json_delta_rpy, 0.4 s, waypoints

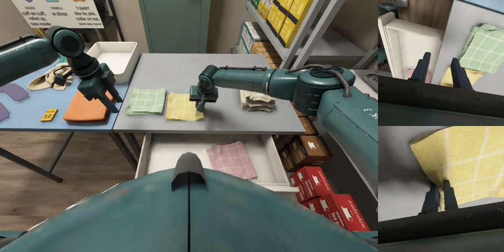R 615 -48 837, 31 11 -94, -2 99 11, 12. L 479 248 975, 0 -21 -98, 100 -1 0, 40. Base. Head 0 53. Camera 103 0 1346, 61 0 -79, 0 -100 0

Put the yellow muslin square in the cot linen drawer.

{"right": {"position": {"x": -0.6, "y": -1.2, "z": -3.2}, "rotation": {"roll": -0.3, "pitch": 0.3, "yaw": -0.1}, "grip": 0.05}, "left": {"position": {"x": 0.7, "y": -0.2, "z": -0.4}}, "base": {"forward": 0.5, "left": -0.1, "turn_left": 0.0}}
